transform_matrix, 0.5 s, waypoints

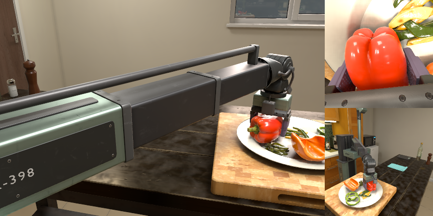R 699 -441 79, -1 -1 -100, -33 -94 1, 77. Base. Camera -111 -317 453, 90 22 -38, 24 -97 -1
matrix: 0.943 -0.334 -0.006 0.699 -0.334 -0.943 -0.008 -0.441 -0.003 0.009 -1.000 0.079; gripper: 0.077
base: 0.000 0.000 0.000

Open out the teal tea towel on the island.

matrix: 0.943 -0.334 -0.007 0.699 -0.334 -0.943 -0.007 -0.441 -0.004 0.009 -1.000 0.079; gripper: 0.094
